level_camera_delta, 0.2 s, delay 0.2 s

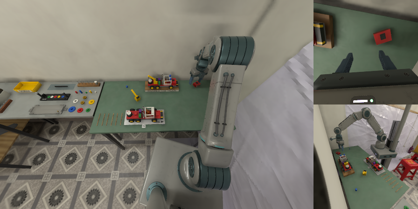R 296 591 591, 0 100 -1, 96 0 28, 66. Base. Camera 674, 1 84 54, 100 -1 0

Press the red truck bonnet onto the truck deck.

R543528545501474500500 B500500500
